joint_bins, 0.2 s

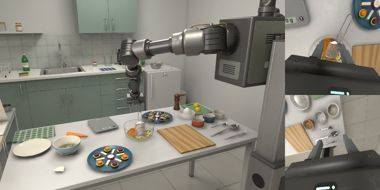R joints 111 35 -117 111 -71 11 -14, 500 -259 372, 0 0 -100, -3 -100 0, 60. L joints 81 45 -117 78 -40 -3 -73, 600 393 155, 26 -11 -96, -29 -96 3, 46. Torso joints 895. Base. Camera -655 866 665, 88 -37 -29, -39 -92 -1

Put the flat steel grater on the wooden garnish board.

128 128 128 129 128 128 129 140 124 115 130 120 136 125 121 106 128 128 128 128
